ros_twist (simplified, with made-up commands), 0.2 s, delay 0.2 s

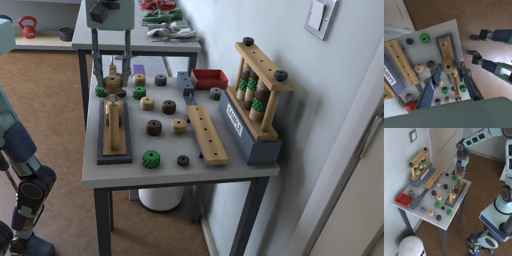R 451 16 192, 0 0 -100, -92 -39 0, 41. Camera 726 -631 541, -9 82 -57, 98 19 11

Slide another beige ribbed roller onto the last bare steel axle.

twist: {linear: {x: -0.002, y: 0.000, z: -0.167}, angular: {x: 0.00, y: 0.00, z: 0.00}}
gripper: {position: 0.030}
